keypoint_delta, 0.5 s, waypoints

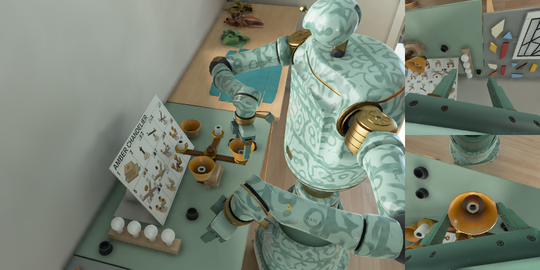R 120 852 918, -2 100 3, 21 3 -98, 92. L 9 723 490, -39 88 28, -57 1 -82, 62. Base. Camera 1047, -2 66 76, 100 3 0

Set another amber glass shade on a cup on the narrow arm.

R500512501497499513503500486 L500500500 B500500500
